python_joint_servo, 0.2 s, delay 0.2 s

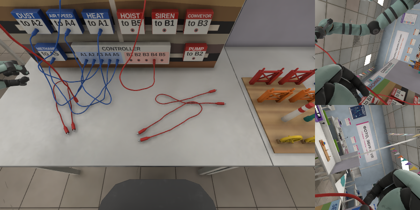R joints 136 22 -43 59 -110 70 151, 451 209 617, 50 44 -75, -1 87 50, 0, tips 14 32 91, 16 45 92, 5 38 52. L joints 52 121 -69 119 20 74 6, 410 309 261, 54 -67 -51, 3 62 -79, 7, tips 15 -26 90, 15 -54 91, 6 -37 63. Torso joints 180. Base. Head 0 46. Camera 177 2 502, 52 0 -85, 0 -100 0
right.servo_j([2.382, 0.386, -0.757, 1.032, -1.924, 1.225, 2.627])
right.gripper.move(0.000)
right.move_thumb(0.014, 0.032, 0.091)
right.move_index(0.016, 0.045, 0.092)
right.move_middle(0.005, 0.038, 0.052)
left.servo_j([0.907, 2.106, -1.213, 2.078, 0.342, 1.298, 0.108])
left.gripper.move(0.007)
left.move_thumb(0.015, -0.026, 0.090)
left.move_index(0.015, -0.054, 0.091)
left.move_middle(0.006, -0.037, 0.063)
torso.move(0.180)
base.move(0.000, 0.000, 0.000)
head.move(-0.001, 0.810)

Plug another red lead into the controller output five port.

right.move_thumb(0.016, 0.037, 0.088)
right.move_index(0.017, 0.040, 0.089)
left.move_index(0.015, -0.053, 0.092)
head.move(0.001, 0.810)
